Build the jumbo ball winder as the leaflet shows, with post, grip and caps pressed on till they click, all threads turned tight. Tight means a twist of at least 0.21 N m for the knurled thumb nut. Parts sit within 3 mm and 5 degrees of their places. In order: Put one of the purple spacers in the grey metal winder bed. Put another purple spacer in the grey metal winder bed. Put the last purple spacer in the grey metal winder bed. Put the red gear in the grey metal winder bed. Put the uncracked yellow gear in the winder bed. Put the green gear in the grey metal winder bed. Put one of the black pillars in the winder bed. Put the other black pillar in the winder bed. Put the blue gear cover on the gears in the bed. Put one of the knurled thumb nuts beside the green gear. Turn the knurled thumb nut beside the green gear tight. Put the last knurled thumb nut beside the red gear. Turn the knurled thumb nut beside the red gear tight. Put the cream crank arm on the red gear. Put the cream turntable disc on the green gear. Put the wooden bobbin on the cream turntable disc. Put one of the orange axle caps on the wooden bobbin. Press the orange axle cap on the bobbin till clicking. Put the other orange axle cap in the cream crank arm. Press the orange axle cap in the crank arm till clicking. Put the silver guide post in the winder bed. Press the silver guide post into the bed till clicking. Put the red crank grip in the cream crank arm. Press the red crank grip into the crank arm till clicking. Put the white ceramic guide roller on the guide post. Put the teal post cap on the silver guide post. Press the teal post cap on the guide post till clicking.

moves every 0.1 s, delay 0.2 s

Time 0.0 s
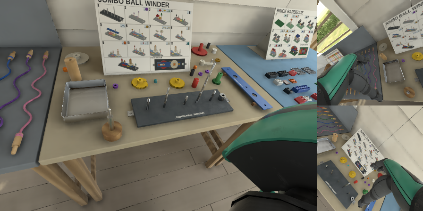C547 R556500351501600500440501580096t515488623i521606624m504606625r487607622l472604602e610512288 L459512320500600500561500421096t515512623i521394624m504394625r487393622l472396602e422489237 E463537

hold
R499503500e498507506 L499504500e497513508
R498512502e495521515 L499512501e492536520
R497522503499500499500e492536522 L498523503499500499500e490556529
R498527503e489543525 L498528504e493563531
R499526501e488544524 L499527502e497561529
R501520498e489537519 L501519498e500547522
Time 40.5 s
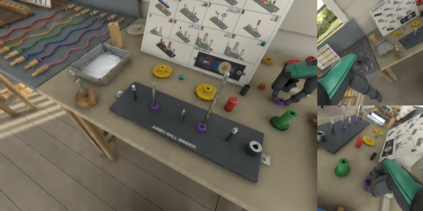C553 R589584322491598482412500547008t515529624i516560626m506544572r490541564l479539558e625539240 L387512299509600496457501410096t515512623i521394624m504394625r487393622l472396602e371524224 E500534

Rm500500497
Rr500501498l500501498
hold
R500499500
R500498500
R500496500
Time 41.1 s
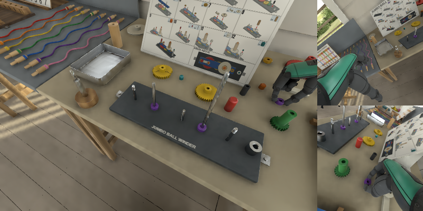C553 R589584322491598482412500547008t515529624i516560626m507544568r490541560l479540554e625539240 L387512299509600496457501410096t515512623i521394624m504394625r487393622l472396602e371524224 E500534

R500493499
R498486499
R493477498500499500500
R481473496500497500500
R465477492500496500500
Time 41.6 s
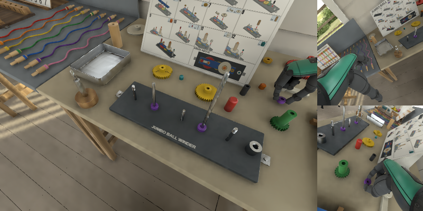C553 R589582321491598482412500547008t515529624i516560626m507544568r490542560l479541554e625539239 L387512299509600496457501410096t515512623i521394624m504394625r487393622l472396602e371524224 E500534

R453483489500495500500
R448490488500495500500
R446493488499495500500
R446494488499495500500
R446493488500495501500e493506517
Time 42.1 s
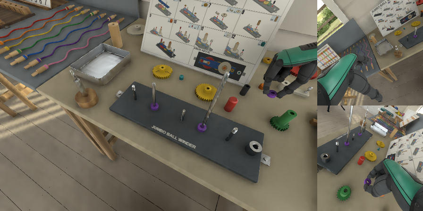C553 R572571317493598482409501541008t515529624i516560626m507544568r490542560l479541554e625539242 L387512299509600496457501410096t515512623i521394624m504394625r487393622l472396602e371524224 E500534

R446494487500495501500
R446494487500495501500
R446495487500494501500
R447494488500494500500
R447495488500495500500
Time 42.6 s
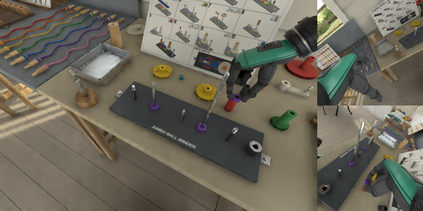C553 R547568311494598480406501534008t515529624i516560626m507544568r490542560l479541554e620543251 L387512299509600496457501410096t515512623i521394624m504394625r487393622l472396602e371524224 E500534

R451496488500496500500e479506528
R458498490500496501500e480504524
R468500492500497501500
R478505495
R488506497
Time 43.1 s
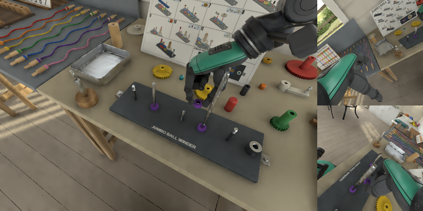C553 R520566305496598480403502524008t515529624i516560626m507544568r490542560l479541554e610547265 L387512299509600496457501410096t515512623i521394624m504394625r487393622l472396602e371524224 E500534

hold
R500501499
hold
hold
R500502501
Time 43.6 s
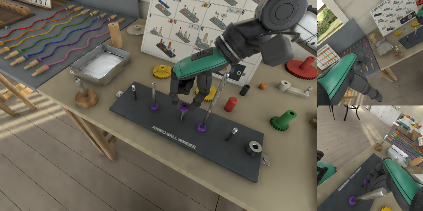C553 R514568303496598480403501523008t515529624i516560626m507544568r490542560l479541554e607549268 L387512299509600496457501410096t515512623i521394624m504394625r487393622l472396602e371524224 E500534

R501505501
R501505501
R501504500
R500503500
R500503500
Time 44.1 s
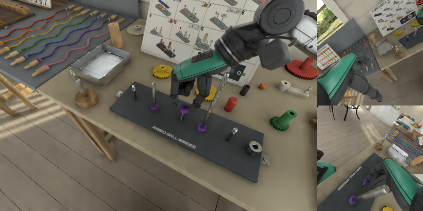C553 R514570303496598480403501523008t515529624i516560626m507544568r490542560l479541554e607549268 L387512299509600496457501410096t515512623i521394624m504394625r487393622l472396602e371524224 E500534

R500503500
R500503500
hold
hold
hold
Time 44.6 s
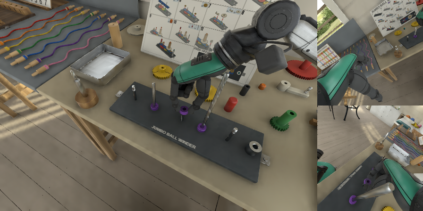C553 R514571304496598480403501523008t516529624i516560626m507544568r490542560l479541554e607550267 L387512299509600496457501410096t515512623i521394624m504394625r487393622l472396602e371524224 E500534

R500505500
R500511499501499500500
R500515499
R500515500501500500500
R500514500
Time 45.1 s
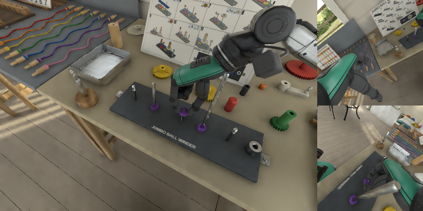C553 R514574304496598480403501523008t516529625i516560626m507544568r490542560l479541554e607551267 L387512299509600496457501410096t515512623i521394624m504394625r487393622l472396602e371524224 E500534

R500512500
R500509500
R500507500
hold
hold
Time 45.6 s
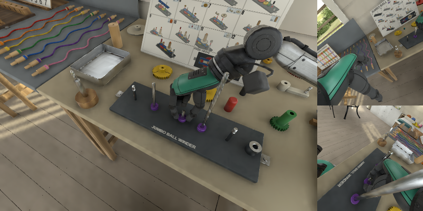C553 R514580304496598481403500523008t516529625i516560626m507544568r490542560l479541554e608553265 L387512299509600496457501410096t515512623i521394624m504394625r487393622l472396602e371524224 E500534

hold
Rt500503499i500497499
Rt500501500i500501500
Rt500499500
Rt500498500i500502500
Rt500497500i500502500
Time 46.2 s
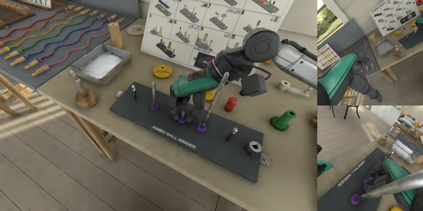C553 R514581304496598481403500523009t516528625i516560626m507544568r490542560l479541554e608553265 L387512299509600496457501410096t515512623i521394624m504394625r487393622l472396602e371524224 E500534

Rt500497500i500503500
Rt500491500i499512500m500500502r500500502l500500502
Rt500490500i499513499r500498503
Rt499491500i499512499m500500502r500498503
Ri499505499m500500504r500499503l500500502
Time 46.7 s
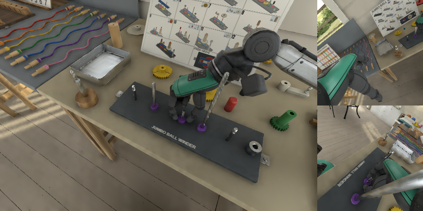C553 R514581304496598481403500523014t516525624i516564626m507544568r490541560l479541555e608553265 L387512299509600496457501410096t515512623i521394624m504394625r487393622l472396602e371524224 E500534

R501493500i500498500
R501478500t499498500i500496501m500500503r500500502l500500502
R508465502t499502500r500500502
R519460506t500506500i500498500l500499501e506482500
R531466510499503500500t500506500e513482492
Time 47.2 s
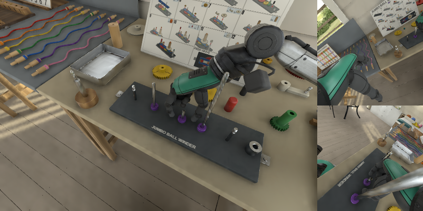C553 R514577304496598481403500523027t515516624i515573625m507544573r490540564l478540558e608552265 L387512299509600496457501410096t515512623i521394624m504394625r487393622l472396602e371524224 E500534

R539477512499508501500
R543490512498512501500t500502500l501499501
R543496513498516501500
R542499513498518500500
R541501512498519500500
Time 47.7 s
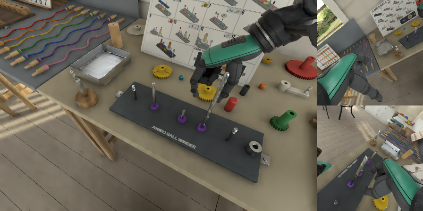C553 R529564308493598480405500532021t515522624i515571625m507544574r490540566l478539559e615545260 L387512299509600496457501410096t515512623i521394624m504394625r487393622l472396602e371524224 E500534

R541500512499519500500
R542500512499519501500
R542500512499519501500
R541500511499519501500
R541500511499519501500
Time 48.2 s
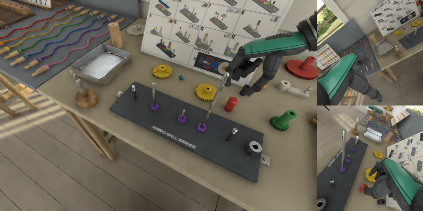C553 R550564315486597481420500560020t515522624i515571625m507544574r490540566l479539560e623539245 L387512299509600496457501410096t515512623i521394624m504394625r487393622l472396602e371524224 E500534

R541500512499519501500
R541500512499519501500
R541500512499519501500
R541500511499519501500
R541500511499519502500
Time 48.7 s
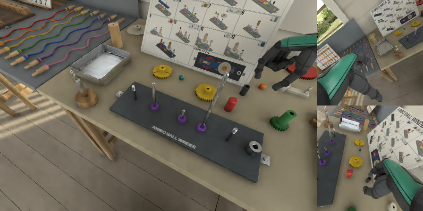C553 R570564321477596485445500583020t515522624i515571625m507544574r490540566l479539560e627533233 L387512299509600496457501410096t515512623i521394624m504394625r487393622l472396602e371524224 E500534

R541500511499519502500
R541500512499519501500
R540500514500519501500
R539501516500519501500
R537501518500519501500
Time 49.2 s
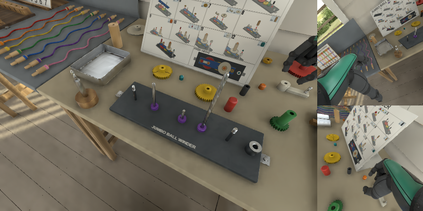C553 R590564328470595492475501597020t515522624i515571625m507544574r490540566l479539560e628528227 L387512299509600496457501410096t515512623i521394624m504394625r487393622l472396602e371524224 E500534

R536500521500519501500
R534500523500519501500
R532500525501519502500
R533500529501515501500e496514524
R535500535501509500500e492518536
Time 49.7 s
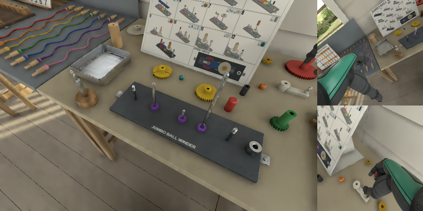C553 R608564338467594502508501600020t515522624i515571625m507544574r490540566l479539560e628530230 L387512299509600496457501410096t515512623i521394624m504394625r487393622l472396602e371524224 E500534

R534501537e487519544
R530503535500501499500e484514544
R523504527
R516508518
R509507510
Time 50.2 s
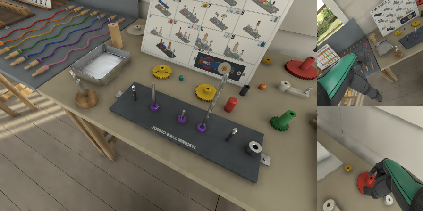C553 R625565355465594507522501597020t515522624i515571625m507544574r490540566l479539560e623538247 L387512299509600497457501410096t515512623i521394624m504394625r487393622l472396602e371524223 E500534

R504504505
hold
hold
hold
R496506498
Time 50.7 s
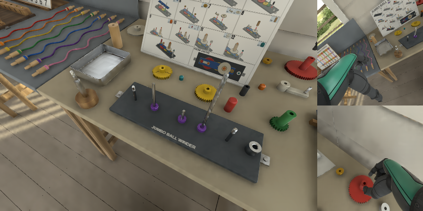C553 R629567361466594508522500597020t515522624i515571625m507544574r490540566l479539560e619540254 L387512299509600496457501410096t515512623i521394624m504394625r487393622l472396602e371524224 E500534

R493513497
R494515498
R498512499
R500508500
R501506500
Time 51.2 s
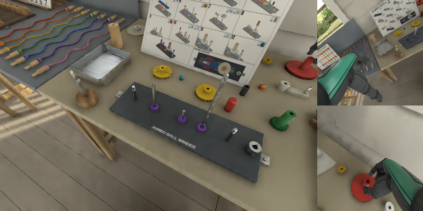C553 R628572360466594508522500597020t515522624i515571625m507544574r490540566l479539560e620541252 L387512299509600496457501410096t515512623i521394624m504394625r487393622l472396602e371524224 E500534

R500503500
hold
hold
Rt500503500i500498500
Rt500505500i500495500
Rt500505500
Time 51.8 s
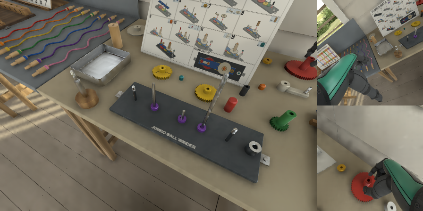C553 R628574360466594508522500597020t515522624i515571625m507544574r490540566l479539560e620542252 L387512299509600496457501410096t515512623i521394624m504394625r487393622l472396602e371524224 E500534

Rt500505500i500495500
Rt500505500i500495500
Rt500504500i500495500
Rt500504500i500495500
Rt500502499i500498499
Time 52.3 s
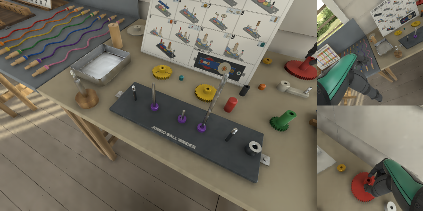C553 R628574360466594508522500597009t515530625i515564626m507544574r490540566l479539560e620542252 L387512299509600496457501410096t515512623i521394624m504394625r487393622l472396602e371524224 E500534

Rt500506498i501494498m500500499r500501499l500500499
Rt500509497i501491497m500500497r500500497l501500497
Ri501492498
Rm500500497r500500497
Rt501508498m500500497r500500497l501500497
Rm500500497r500500497
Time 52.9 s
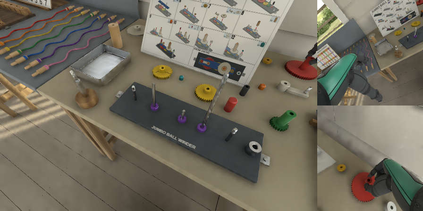C553 R628574360466594508522500597007t515531624i515563625m507544571r490540563l479539557e620542252 L387512299509600496457501410096t515512623i521394624m504394625r487393622l472396602e371524224 E500534

Rm500500497r500500497
Rm500500497r500500497l500500498
hold
R500498499m500500497r500501498l500501498
R500496499
R500493499m500500497r499501498l500501499
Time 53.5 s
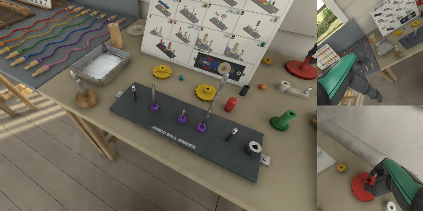C553 R628574360466594508522500597007t515531624i515563625m507544566r491540559l479539553e620542252 L387512299509600496457501410096t515512623i521394624m504394625r487393622l472396602e371524224 E500534

R499486497500499500500
R498476491500497500500
R496467482500494500500m499501499r500502499l500501499
R493461473500490500500
R490460467500488500500
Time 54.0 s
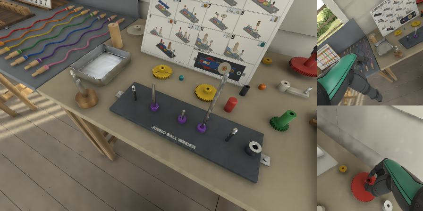C553 R627567358466594507520500598007t515531624i515563625m507544563r490541557l479540552e621540251 L387512299509600496457500410096t515512623i521394624m504394625r487393622l472396602e371524223 E500534

R486460465500486501500
R478464467500486501500
R468470470499486501500
R458478475499486500500
R451486481499486500500
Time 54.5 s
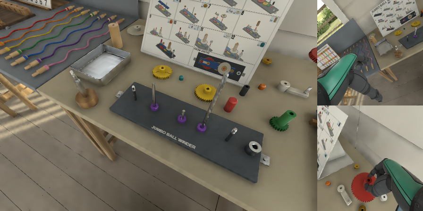C553 R620549342466594500499499600008t515531624i515563625m506545562r490542556l478541551e625534241 L387512299509600496457501410096t515512623i521394624m504394625r487393622l472396602e371524224 E500534

R447493486500486501500
R445497489500486501500
R445498491500487501500
R444498491499487501500e498502509
R444498491499486501500
